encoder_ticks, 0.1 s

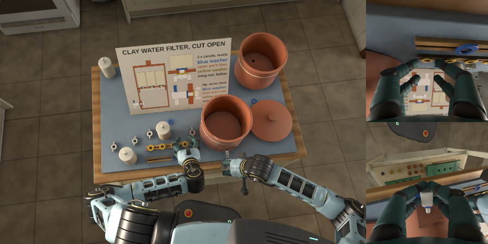R joints 32 30 -71 119 -142 81 153, 326 5 885, 10 29 -95, -24 93 26, 0, tips 19 -5 130, 19 8 130, -19 18 131, -19 -18 131. L joints 4 42 -61 122 -27 -85 2, 395 195 869, 71 29 -64, -38 93 0, 28, tips 19 22 131, 19 -22 131, -19 -22 131, -19 22 131. Torso joints 790. Base. Camera 122 144 1941, 31 7 -95, 20 -98 0
2410,2391,1240,3403,435,2968,3787,0,19,-5,130,19,8,130,-19,18,131,-19,-18,131,2097,2522,1354,3432,1736,1078,2066,28,19,22,131,19,-22,131,-19,-22,131,-19,22,131,790,0,0,2048

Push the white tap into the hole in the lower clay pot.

2417,2383,1245,3387,443,2967,3778,0,19,-4,129,19,5,129,-19,12,130,-19,-13,130,2096,2522,1354,3432,1736,1080,2067,28,19,22,131,19,-22,131,-19,-22,131,-19,22,131,790,0,0,2048
